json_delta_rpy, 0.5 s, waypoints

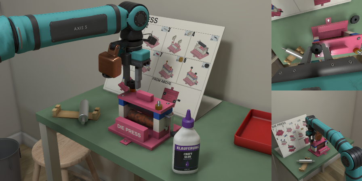R 651 -310 144, 0 0 -100, -21 -98 0, 34. Camera -274 -767 578, 82 40 -41, 43 -90 -1

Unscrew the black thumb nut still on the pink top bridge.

{"arm": {"position": {"x": 0.2, "y": 0.7, "z": 0.5}, "rotation": {"roll": 0.1, "pitch": 0.0, "yaw": 67.9}, "grip": 0.22}}
